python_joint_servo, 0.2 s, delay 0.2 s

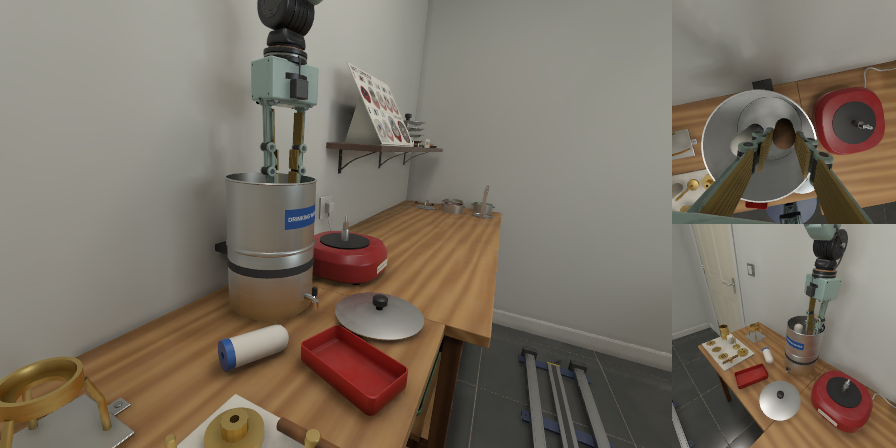R joints 7 40 93 0 47 -168, 850 -108 283, 0 0 -100, -33 -94 0, 43. Torso joints 164. Camera 414 471 372, 44 -86 -25, -88 -47 6
arm.servo_j([0.130, 0.690, 1.620, -0.003, 0.829, -2.933])
arm.gripper.move(0.043)
torso.move(0.164)

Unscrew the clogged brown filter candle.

arm.servo_j([0.130, 0.691, 1.620, -0.003, 0.827, -2.933])
arm.gripper.move(0.054)
